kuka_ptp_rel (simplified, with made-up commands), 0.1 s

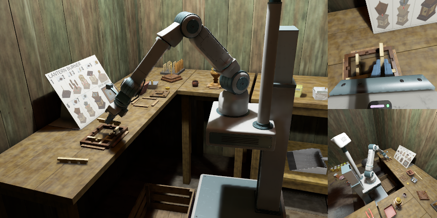R joints -40 36 -5 102 120 -29 99, 611 273 65, 59 -14 -79, -22 -98 1, 10. Torso joints 404. Base. Camera 39 1432 637, 24 -89 -38, -97 -24 -4

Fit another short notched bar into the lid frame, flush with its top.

PTP_REL {A1 -0.02, A2 0.38, A3 -0.40, A4 0.36, A5 -1.10, A6 1.71, A7 0.71}
GRIP(0.0)
